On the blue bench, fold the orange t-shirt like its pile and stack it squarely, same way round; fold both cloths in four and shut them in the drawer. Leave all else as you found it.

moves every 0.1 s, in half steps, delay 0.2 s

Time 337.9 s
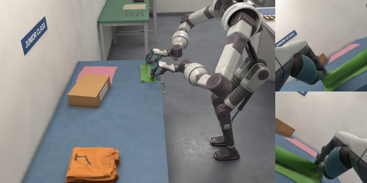C529 R516753817429571498429429498000t521547653i534561654m505560654e609708926 L522752757429571502571571497000t520447653i531438655m506436654e615715645

hold
hold
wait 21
R498496500 L498494500
R496494500 L494488500
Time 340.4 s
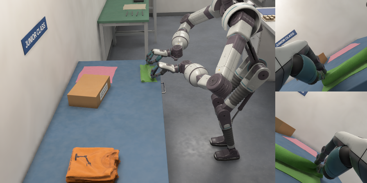C529 R516754817429571498429429498000t521547653i534561654m505560654e609708926 L522753757429571502571571497000t520447653i531438655m506436654e615715645

R494488498 L488480498
R492486498 L486476498
R492482498 L484472498
R492484498 L484472498e488486498
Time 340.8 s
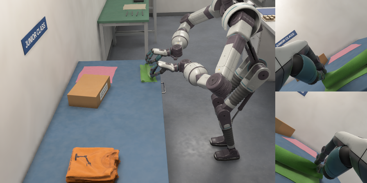C529 R515752817429571498429429497000t521547653i534561654m505560654e609707926 L521750757429571502571571497000t520447653i531438655m506436654e614715645

R490482498 L484472498e486484498
R490484498 L486472500e488486498
R492484500 L484472500e490488498
R492484500 L484474498e490490498
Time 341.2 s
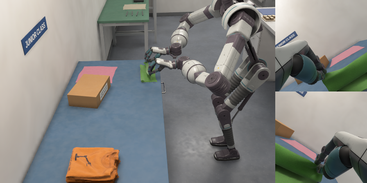C529 R513749816429571498429429498000t521547653i534561654m505560654e608706926 L518744757429571502571571497000t520447653i531438655m506436654e612712645

R492484498 L484474498e490490498
R492484498 L484472498e490488498
R490482498 L484470498e490488500
R492486498 L486476498e490490500
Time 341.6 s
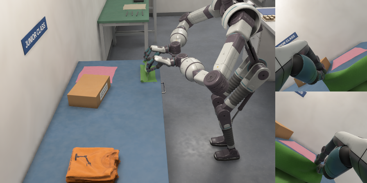C529 R511745816429571498429429497000t521547653i534561654m505560654e607705926 L514738756429571502571571497000t520447653i531438655m506436654e610710644

R496494498 L490488500e494494500
R498506498 L494500500
R502518498 L500514498
R504528500 L506522498
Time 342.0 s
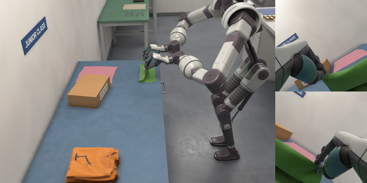C529 R510743816429571498429429498000t521547653i534561654m505560654e606704926 L512734756429571502571571497000t520447653i531438655m506436654e608708644

R504530500e502510496 L508526498
R506530498e500508494 L506526500
R506528498 L506530500
R504526500 L506530498
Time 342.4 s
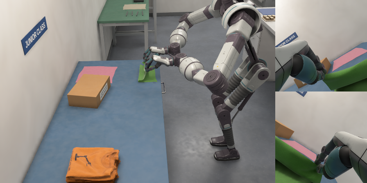C529 R511750815429571498429429498000t521547653i534561654m505560654e606706924 L513739756429571502571571497000t520447653i531438655m506436654e610710644

R504520500 L512528498
R504510500 L516524498e508506498
R506506500 L522524500e508506498
R506506500 L522522500e510508498
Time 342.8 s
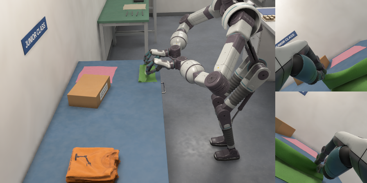C529 R512754815429571498429429498000t521547653i534561654m505560654e607708924 L515745756429571502571571497000t520447653i531438655m506436654e611711645

R506506500 L522522500e512508500
R506506500 L522522500
R506506500 L522522500
R506506500 L522522500
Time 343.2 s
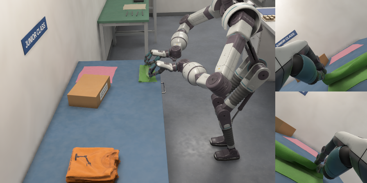C529 R513755815429571498429429498000t521547653i534561654m505560654e608709924 L519749755429571502571571497000t520447653i531438655m506436654e613713644

R506504500 L520518500
R504504500 L518516502
R504504500 L514514502
L508510500
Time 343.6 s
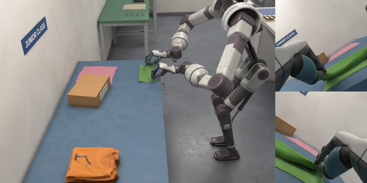C529 R514756815429571498429429498000t521547653i534561654m505560654e608709924 L524753755429571502571571497000t520447653i531438655m506436654e616715644

hold
L502502500
L502500500
hold
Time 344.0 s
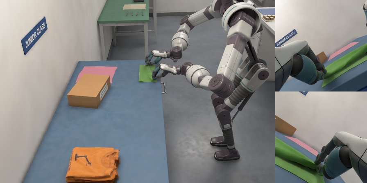C529 R515756815429571498429429498000t521547653i534561654m505560654e609710924 L525755755429571502571571497000t520447653i531438655m506436654e618716644

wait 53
R498494500 L498498500
R492486500 L494494500
R488478500 L492490500
R484474500e486484502 L490490500
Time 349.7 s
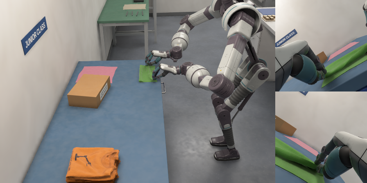C529 R514756815429571498429429498000t521547653i534561654m505560654e609710924 L525755755429571502571571497000t520447653i531438655m506436654e618716644

R484472500 L490488500e490492500
R482470498 L490486500e488490500
R484470498 L488486500
R484472498 L488490500
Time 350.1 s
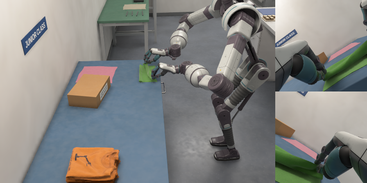C529 R511751815429571498429429497000t521547653i534561654m505560654e606707924 L523753755429571502571571497000t520447653i531438655m506436654e616715644

R484470498 L488486500
R484470498 L488486502
R484470498 L488486502
R486474498 L488486500
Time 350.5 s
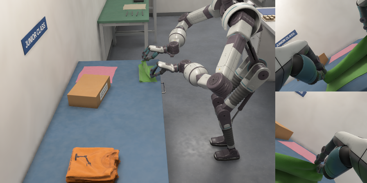C529 R508744815429571498429429498000t521547653i534561654m505560654e604705924 L521750756429571502571571497000t520447653i531438655m506436654e615714644

R492490498
R500508500e496498498 L498500500
R504522500e500502498 L504508502
R506528502 L506510500
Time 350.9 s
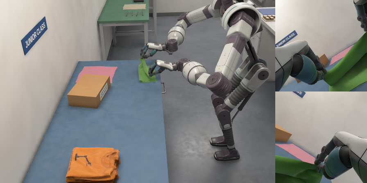C529 R505740814429571498429429498000t521547653i534561654m505560654e603703924 L519748756429571502571571497000t520447653i531438655m506436654e613713644

R508534502 L510510500
R508534502 L510512500
R510534502 L512512500
R512530502 L514514500
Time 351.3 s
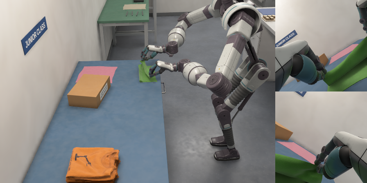C529 R506745815429571498429429498000t521547653i534561654m505560654e604705924 L520749756429571502571571497000t520447653i531438655m506436654e614713644

R516530502e506508500 L518516500
R520528502 L520518500
R520522502 L518518500e506502498
R520516502 L514514500
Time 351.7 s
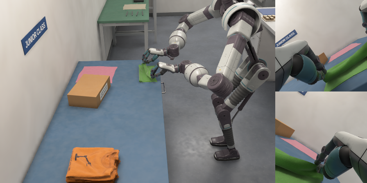C529 R509752815429571498429429498000t521547653i534561654m505560654e606707923 L523752756429571503571571497000t520447653i531438655m506436654e616715644

R516512502 L510510500
R512510502 L508508500
L504504500
hold
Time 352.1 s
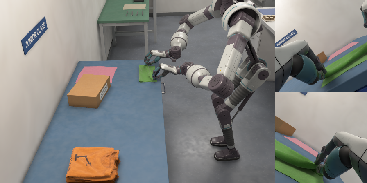C529 R513756815429571498429429498000t521547653i534561654m505560654e608709924 L526756756429571502571571497000t520447653i531438655m506436654e618716644

R500500500
hold
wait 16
R502498500500500486500 L502496498500500488500
R502494500502500470500t502519493i495490496m501497498 L506490498500500474500t504481492i498513494m500503497
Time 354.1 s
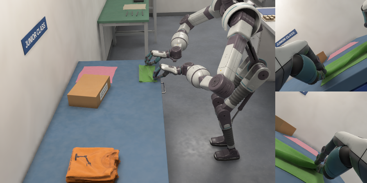C529 R514756815429571498429429498000t521547653i534561654m505560654e608709924 L526756756429571502571571497000t520447653i531438655m506436654e618716644

R502488500502500464500t501501498i496505499m500512500e476462508 L506486500500500468500t502502498i500493501m500490500
R502492500502500464500t500483501i496522501m500523502e472460504 L506490500500500468500t501521500i501478500m500477500
R500494500502500464500t501478501i498526500m500528502e472462502 L502494500500500470500t502522501i500479500m500480500
R498496500502500462500t501479501i498523500m501519500 L500494500500500470500t501523502m500485501
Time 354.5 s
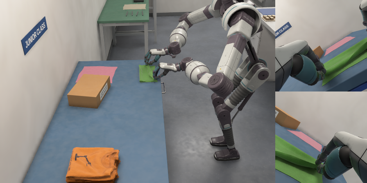C529 R515756816444583498417444497000t520548652i531564654m505566654e606705925 L528755756443582502582557497000t520448652i530434655m506432653e616713643

R498498500502500462500t500490500i499511500 L502498500498500470500i499490500m500493501e472476500
R496498500502500462500t500498500i500503500m500502499 L504498500498500472500t500506500
R498500500502500462500 L504498500500500474500
R502502500502500460500 L504500500500500476500
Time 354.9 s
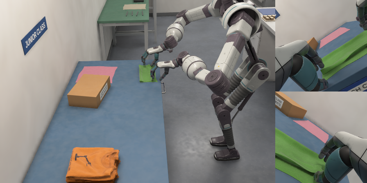C529 R515756816468595499405468497043t521526653i529589655m506589654e600698925 L529755755461592501592539496039t521472654i530413655m506412654e611708643

R504502500502500464500e470470488 L504500500500500478500i500500499
R506500498500500472500 L506502500500500482500
R512502500500500484500 L508504500500500488500
R520504502500500492500 L514506500
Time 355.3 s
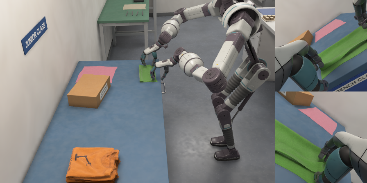C529 R517757816494600500400494497042t521527653i530589655m506589655e594692923 L531755755477597501597523496042t521473653i530411655m506411655e607705643

R526502502 L518504500500500496500
R532502500500500498500 L518504500500500496500
R534502500 L516502500e500494498
R534502500 L514502500
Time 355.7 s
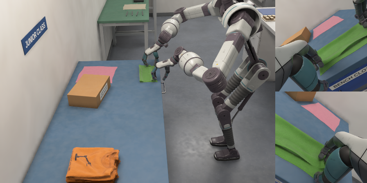C529 R522757816499600500400499497042t521527653i530589655m506589655e594691923 L534756755482598501598518496042t521473653i530411654m506411655e607705643

R530500500 L512500500
R528502500e504498504 L514502500
R524500500 L512500500
R524500500500500502500 L512500500
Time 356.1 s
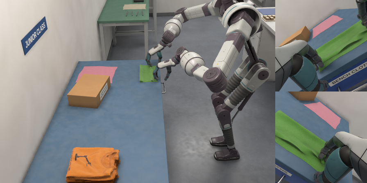C529 R528757815500600500400500497042t521527653i530589655m506589655e596692925 L537756755482598501598518496042t521473653i530411654m506411655e607704642

R526500500500500504500 L512498500500500502500
R528500500500500504500 L512498500
R528500500500500504500 L512498500500500504500
R528502498500500504500 L512498500
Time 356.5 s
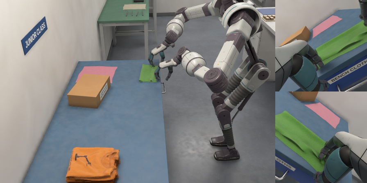C529 R534757815497600500400497497042t521527653i530589655m506589655e598692926 L540756755481598501598519496042t521473653i530411654m506411655e609704642

R516500500 L508498500500500502500
R506500500
hold
hold
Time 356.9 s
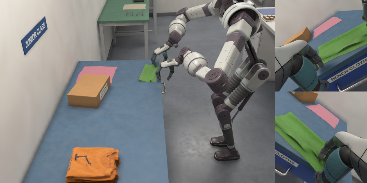C529 R538757815495600500400495497042t521527653i530589655m506589655e600693928 L542756755479598501598521496042t521473653i530411654m506411655e610705641

hold
hold
R500482500500500504500 L496482504
R500466500500500506500e496484504 L490464506500502502500
R500464500500500508500 L482458508
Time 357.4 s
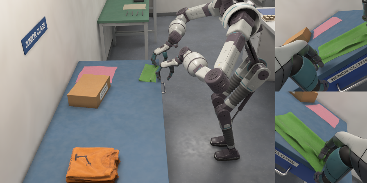C529 R538757815495600500400495497042t521527653i530589655m506589655e600693928 L541756755479598501598521496042t521473653i530411654m506411655e610705641

R498472500500500508500 L476468508500502504500
R486482500500500508500 L462480510500504504500e476490510
R472486502500500510500 L448488512e470490514
R458492502500502512500 L430490515500504504500e468496522
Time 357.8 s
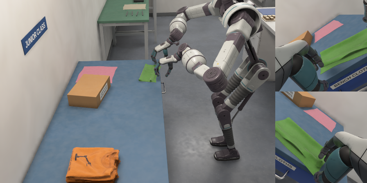C529 R537750815489599500401489497042t521527653i530589655m506589655e600691928 L537748757477597502597523495042t521473653i530411654m506411655e606703643

R444492502500502512500 L420492517e466498524
R440494502498502512500 L418496517500504504500e464500526
R440496504498502510500 L418496515e466500526
R446500504500502508500 L426500515e470502526
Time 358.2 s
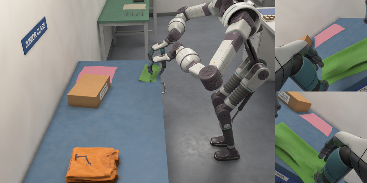C529 R529748816482598500402482498042t521527653i530589655m506589655e599691927 L525746760476597502597524492042t521473653i530411654m506411655e600702646

R448500502500504508500 L430502515502502502500e472500524
R454508502500504506500 L436510513e474502522
R458512502500504504500 L442514510500502502500
R468514504 L456516508500502502500
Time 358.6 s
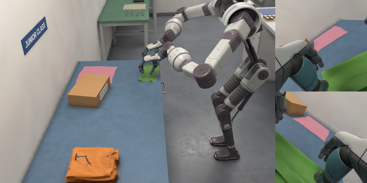C529 R516748817476597500403476500042t521527653i530589655m506589655e596692925 L507746764475597502596525491042t521473653i530411654m506411655e592702653

R480518502500502502500 L472518506
R488522500 L484522504
R494524498 L490524500
R498524500e502506498 L496524498
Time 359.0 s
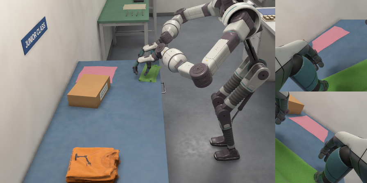C529 R510751817475597501403475502042t521527653i530589655m506589655e595693923 L499749766475597502596525490042t521473653i530411654m506411655e589703656

R498522502e502504500 L500522500
R498518502e502504500 L500520502
R502518500 L500518500
L500508500
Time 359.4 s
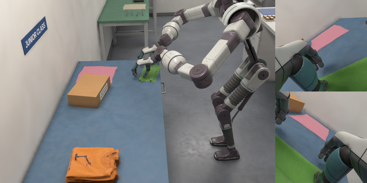C529 R509756817474597501403474502042t521527653i530589655m506589655e595695922 L497754766474597502596526490042t521473653i530411654m506411655e590705657

R500506500
hold
R500506500t501499500
L500502500
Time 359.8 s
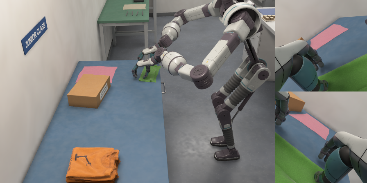C529 R509758817475597501403475502041t521528653i530589655m506589655e595695922 L498756766474597503596526490042t521473653i530411654m506411655e590706658

R502506500t501498500 L504502500
R504506500500498502500 L508502498500498500500
R508506500 L512502498
R512504500500496500500t502496501 L516500498500498500500
R516504500 L522500498500496500500e506498492
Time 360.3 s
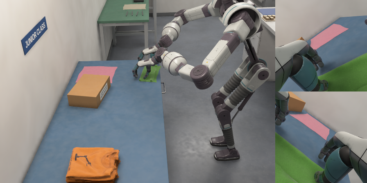C529 R510758817474597501403474501040t521529653i530589655m506589655e595696922 L499756765474597502596526491041t522472653i530411654m506411655e591707657

R518504498500496500500t501495501 L528500496500496500500
R520506498500496500500t500495501 L532502496500496500500
R522506498500496500500 L534502498500496500500
R524506498500496500500t500494501 L534500498500496500500
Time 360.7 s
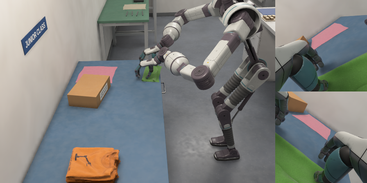C529 R513758817474597500403474498040t522529653i530589655m506589655e597695924 L505756765474597502596526493041t521473653i530411654m506411655e593707655

R524506498500496500500 L534500498500496500500
R524506500500496500500e508496510 L536502496500496500500
R524506500500496500500t500494501 L534502496498496500500
R522506500t499494501 L530500498e506498494
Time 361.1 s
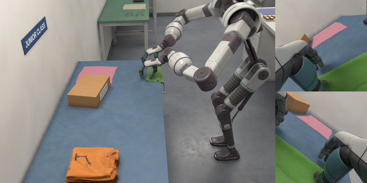C529 R517758816474597499403474496041t522528653i530589655m506589655e599696925 L511756764474596502596526496041t521473653i530411654m506411655e596708654

R518506498500498500500t499494501 L526500498500498498500
R514508498 L522500498
R512508500500498500500 L518502500
R510508502 L512502500
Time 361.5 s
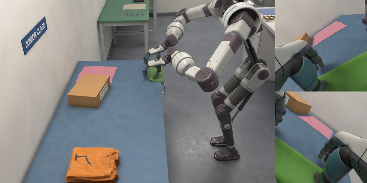C529 R521757816474597498404474494041t521528653i530589655m506589655e600695927 L518756763474597501597526498041t521473653i530411654m506411655e598709652

R506508502t500493500 L508500500
L504500500
hold
hold
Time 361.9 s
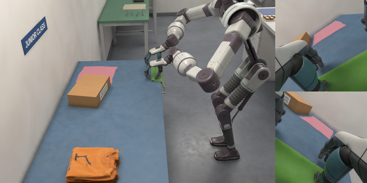C529 R523757816474597498404474493041t521527653i530589655m506589655e601695927 L520756763474597501597526498041t521473653i530411654m506411655e599709652

hold
hold
Rt501494501
hold
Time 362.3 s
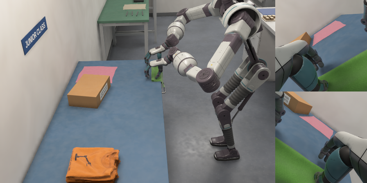C529 R523757816474597498404474493042t521527653i530589655m506589655e601695927 L520756763474597501597526498042t521473653i530411654m506411655e599709652

hold
hold
Rt501494502
hold
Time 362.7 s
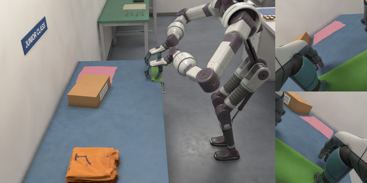C529 R523757816474597498404474493042t521527653i530589655m506589655e601695927 L520756763474597501597526498042t521473653i530411654m506411655e599709652

hold
hold
hold
hold
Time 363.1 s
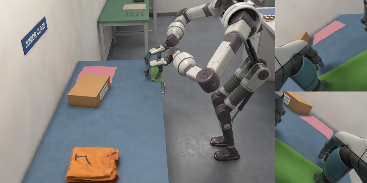C529 R523757816474597498404474493042t521527654i530589655m506589655e601695927 L520756763474597501597526498042t521473653i530411654m506411655e599709652

Rt501493500
hold
hold
hold
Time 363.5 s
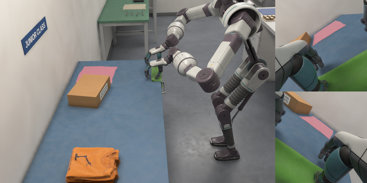C529 R523757816474597498404474493042t521527654i530589655m506589655e601695927 L520756763474597501597526498042t521473653i530411654m506411655e599709652

R502508500
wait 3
Rt500494501
hold
hold
Rt501495501
R500508502 L498502500
R494508502 L494504500
R488506500 L488504502
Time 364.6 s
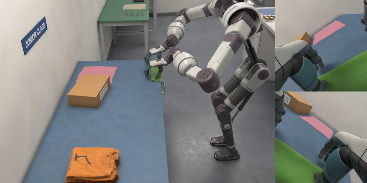C529 R523757816474597498404474493042t521527653i530589655m506589655e601695927 L520756763474597501597526498042t521473653i530411654m506411655e599709652

R482508500t500495500 L482504502500498500500
R476508502t500497500 L476504500
R470510502t500499500 L472504500
R466508500t500501500 L468504500e486494506
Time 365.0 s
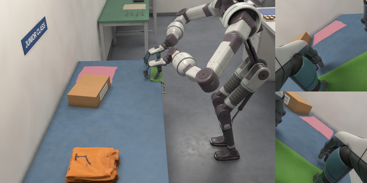C529 R521757816475597498404475493046t522523654i530589655m506589655e600695927 L518756763474597501597526498042t521473653i530411654m506411655e598710653

R462508500t500502500e486496492 L466504500e484494508
R460508500500498502500t500502500 L464504498e486496508
R458508502t500502500 L462504498500498502500e488498510
R460508502t500502500 L464504500
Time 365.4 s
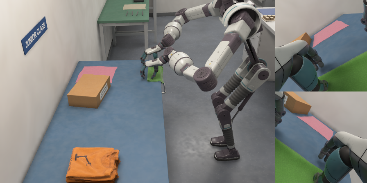C529 R514757816475597498403475493045t521524653i530589655m506589655e598694925 L511756763475597500597525498042t521473653i530411654m506411655e596709654

R460506502 L466504500
R464506500t500501500 L468504500
R470506500500498502500 L472504498
R476506500 L476504498
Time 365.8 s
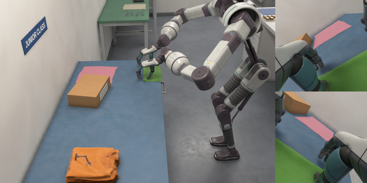C529 R506757816475597498404475492042t521527653i530589655m506589655e595693923 L504756763474597500597526499042t521473653i530411654m506411655e593708657

R480506500 L480504500
R486506500 L486504500
R492506502 L492504500500498500500
R496502502 L496500500
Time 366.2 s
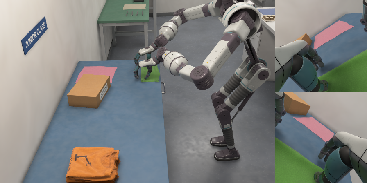C529 R501758816475597498404475492042t521527653i530589655m506589655e593693922 L500756763474597500597526499041t521473653i530411654m506411655e591708658

R498494500 L498492500
R498480500e496486504 L500478500
R500460500e494476506 L502460500e492480494
R502452500 L502454500e490476494
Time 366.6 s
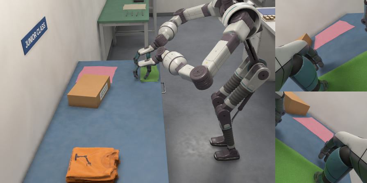C529 R501756816474597498404474492042t521527653i530589655m506589655e593692922 L499754763474597500597526500042t521473653i530411654m506411655e591708658

R502468500 L500468500
hold
hold
hold
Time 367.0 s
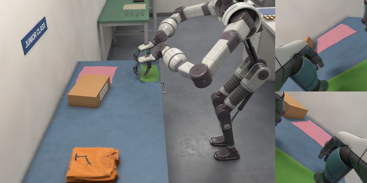C529 R501749816474597498404474492042t521527653i530589655m506589655e592689923 L500748763474597500597526500042t521473653i530411654m506411655e589704658

hold
hold
R500498500 L500498500
Re498504502 Le498504498
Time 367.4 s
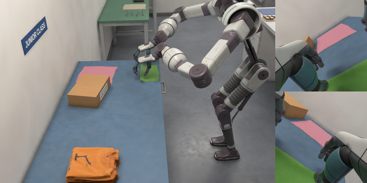C529 R501749816474597498404474492042t521527653i530589655m506589655e592689923 L499748763474597500597526500042t521473653i530411654m506411655e589705658

Re496510502 Le496510498
R500500500e496514504 L500500500e494514498
Re496514504 Le492516496
Re494518504 Le492520496
